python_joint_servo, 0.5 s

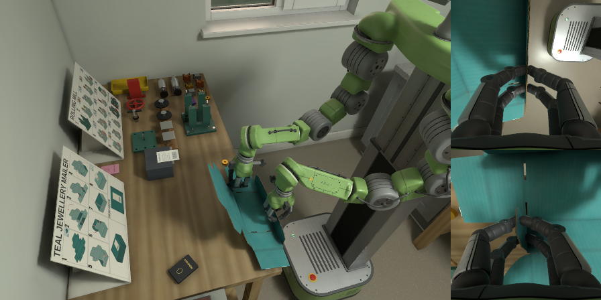R joints -14 -3 53 58 42 -124 -33, 556 -85 934, 17 2 -99, 1 100 2, 0, tips 18 -16 144, 18 -4 141, -18 4 145, -18 -8 146. L joints -21 -21 61 67 47 -132 69, 445 63 903, 4 0 -100, -100 0 -4, 0, tips 18 7 144, 18 -5 143, -18 -5 143, -18 7 144. Torso joints 776. Base. Camera 822 594 1893, -21 -66 -72, -96 26 4
right.servo_j([-0.247, -0.046, 0.932, 1.020, 0.728, -2.161, -0.568])
right.gripper.move(0.000)
right.move_thumb(0.018, -0.016, 0.144)
right.move_index(0.018, -0.004, 0.141)
right.move_middle(-0.018, 0.004, 0.145)
right.move_ring(-0.018, -0.008, 0.146)
left.servo_j([-0.366, -0.370, 1.072, 1.165, 0.827, -2.308, 1.210])
left.gripper.move(0.000)
left.move_thumb(0.018, 0.007, 0.144)
left.move_index(0.018, -0.005, 0.143)
left.move_middle(-0.018, -0.005, 0.143)
left.move_ring(-0.018, 0.007, 0.144)
torso.move(0.776)
base.move(0.000, 0.000, 0.000)

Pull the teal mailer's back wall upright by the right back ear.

right.servo_j([-0.300, -0.301, 0.808, 1.368, 0.399, -1.695, -0.756])
right.move_thumb(0.018, -0.003, 0.138)
right.move_index(0.018, -0.020, 0.130)
right.move_middle(-0.018, -0.022, 0.127)
right.move_ring(-0.018, 0.023, 0.126)
left.servo_j([-0.353, -0.355, 1.112, 1.116, 0.887, -2.367, 1.237])
left.move_thumb(0.018, -0.006, 0.137)
left.move_index(0.018, 0.013, 0.134)
left.move_middle(-0.018, 0.014, 0.133)
left.move_ring(-0.018, -0.015, 0.131)
